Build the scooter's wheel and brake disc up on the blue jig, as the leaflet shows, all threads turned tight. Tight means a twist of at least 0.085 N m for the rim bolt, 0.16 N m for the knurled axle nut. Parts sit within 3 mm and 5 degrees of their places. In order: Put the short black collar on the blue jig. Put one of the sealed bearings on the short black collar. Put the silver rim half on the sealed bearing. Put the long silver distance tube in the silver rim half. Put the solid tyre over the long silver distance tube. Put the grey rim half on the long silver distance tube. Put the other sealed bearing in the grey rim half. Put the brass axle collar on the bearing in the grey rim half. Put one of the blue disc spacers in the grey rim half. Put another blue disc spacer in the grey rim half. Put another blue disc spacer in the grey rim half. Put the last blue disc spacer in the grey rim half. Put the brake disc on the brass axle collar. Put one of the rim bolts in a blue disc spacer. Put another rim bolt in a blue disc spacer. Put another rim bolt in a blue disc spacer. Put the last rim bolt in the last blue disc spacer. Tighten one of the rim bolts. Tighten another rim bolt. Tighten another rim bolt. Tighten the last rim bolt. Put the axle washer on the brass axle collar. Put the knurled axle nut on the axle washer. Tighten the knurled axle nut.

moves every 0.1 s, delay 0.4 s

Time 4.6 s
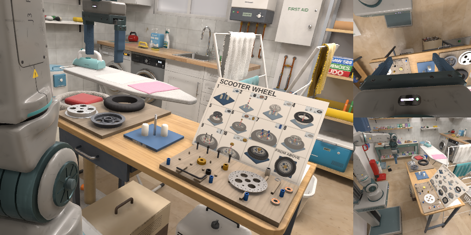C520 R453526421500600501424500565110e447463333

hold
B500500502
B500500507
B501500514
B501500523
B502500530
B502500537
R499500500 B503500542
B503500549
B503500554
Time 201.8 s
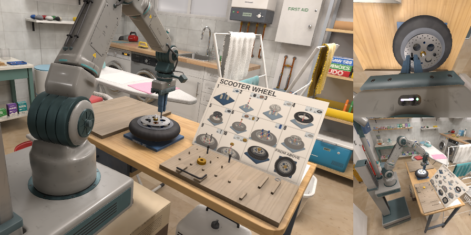C520 R490590512500600500454500411009e454482449

R501505500500453501500e511502498
R500505500500454500500
R500504500500460500500
R500503500500467500500
R500502500500481500500
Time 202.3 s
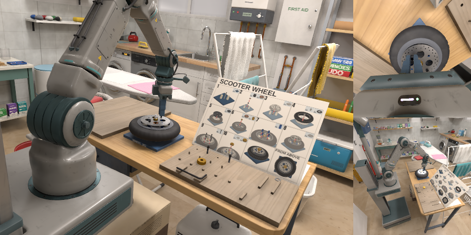C520 R490594512500600500532500405009e461483448

R500501500501493501500
hold
R500500500500500500500
hold
hold
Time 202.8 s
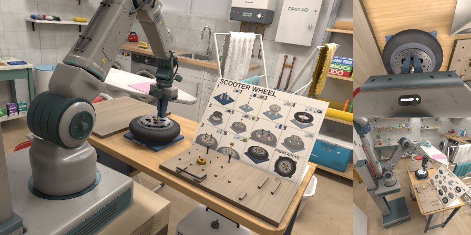C520 R490596512500600500582500443009e466484447

R500500499500523500500
R500500499500546500500
R500500499500558500500
R500500499499558500500
R500500499499558500500
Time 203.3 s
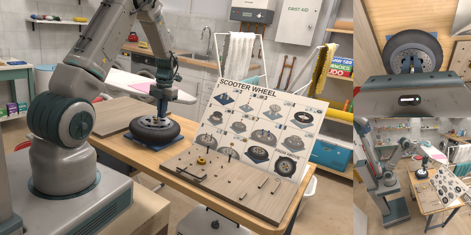C520 R490596512500600500583500444009e466484447

R500500499499558500500
R500500499499558499500
R500500499499558499500
R500500499499558500500e481503509
R500500499500558500500
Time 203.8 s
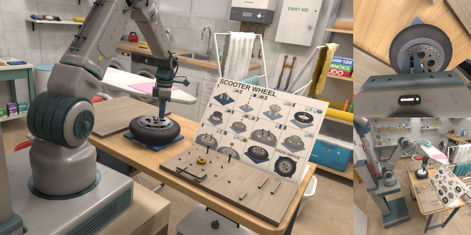C520 R490596512499600500504500400009e460484449

R500500500499558500500
R500500500499558500500
R500500500499558500500
R500500499500558499500e481506509
R500500499500558499500
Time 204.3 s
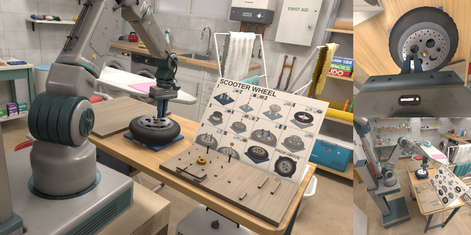C520 R490596512500600501416500446009e451485453

R500500500500558500500
R500500500499558500500
R500500500499558500500e480511511
R500500500500558500500
R500500500500558499500
